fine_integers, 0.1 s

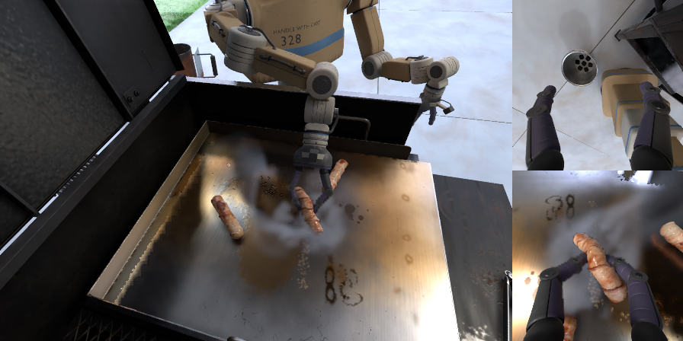R 607 -342 234, 50 -46 -73, -68 -73 -1, 18, tips 0 -20 147, 0 14 147. L 452 281 111, 0 0 -100, 0 -100 0, 126, tips 0 75 146, 0 -74 147. Camera 944 -623 806, -64 29 -71, 47 88 -6
60730,-34192,23416,25117,-9919,9976,1788,0,-2047,14665,0,1402,14667,45197,28076,11120,-31412,-3,30,12610,0,7457,14601,0,-7409,14653

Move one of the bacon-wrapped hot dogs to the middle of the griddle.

60457,-33805,20861,24849,-10220,9797,237,0,-1810,14600,0,1083,14597,45188,28083,11124,-31415,-3,20,12610,0,7457,14601,0,-7410,14652
